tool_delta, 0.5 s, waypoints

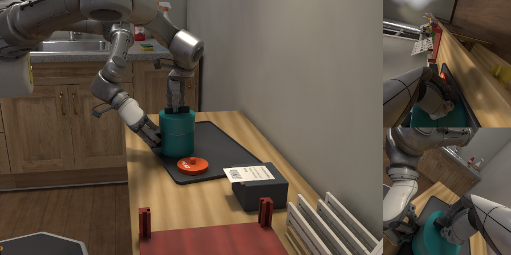R -48 389 1209, 0 100 -2, -22 2 97, 10, tips 16 38 134, 27 64 135, 6 64 135, -11 63 131. L -113 487 1181, 63 73 25, -37 0 93, 10, tips 16 -36 134, 26 -62 136, 7 -62 135, -11 -47 60. Camera 541, 0 35 94, 100 -1 0

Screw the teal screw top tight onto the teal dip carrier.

R500504501499500570490t506541479i495479490m500488494r499492498 L500500500500500500490t497459479i497517493m499521487r500500500
